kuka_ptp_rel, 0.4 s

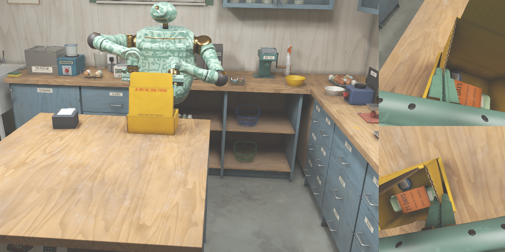R joints 107 29 -107 97 114 -88 99, 520 -127 194, 20 0 -98, -10 -99 -2, 2. L joints 61 26 -66 120 65 -128 120, 510 95 195, 72 5 -69, 9 -100 2, 2. Torso joints 381. Base. Camera 2509 285 764, -94 -5 -35, -6 100 2

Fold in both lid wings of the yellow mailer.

R: PTP_REL {A1 -1.74, A2 3.31, A3 -5.47, A4 18.39, A5 -29.45, A6 4.13, A7 22.94}
R: GRIP(0.0)
L: PTP_REL {A1 -5.68, A2 3.25, A3 -14.02, A4 4.09, A5 -31.65, A6 8.01, A7 6.32}
L: GRIP(0.2)
